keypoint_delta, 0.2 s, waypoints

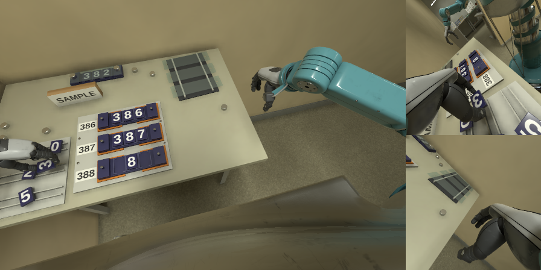R 181 458 381, 0 100 0, -26 0 97, 66, tips 15 6 125, 21 87 125, 4 87 125. L -436 487 171, 1 100 1, -92 1 -38, 26, tips 15 -18 124, 15 -74 126, 7 -44 71. Base. Camera 556, 0 88 47, 100 0 0

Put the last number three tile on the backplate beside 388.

R500500500t500500500i500501500m500500500 L534498504504501512501500483t500498499i500502500m500500500 B500500500
